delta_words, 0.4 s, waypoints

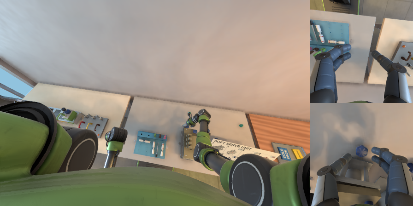R 320 973 316, 0 100 0, 97 0 25, 48, tips 0 -33 146, 12 32 147, -12 32 147. L -264 784 146, 0 100 0, -99 0 16, 48, tips 0 33 145, 12 -32 146, -12 -32 147. Base. Camera 1022, 0 86 51, 100 0 0

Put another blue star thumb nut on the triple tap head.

R down 25 cw 4 open 1t500500500i500500500m500500500 L right 0 tipaway 0t500500500i500500500m500500500 B500500500
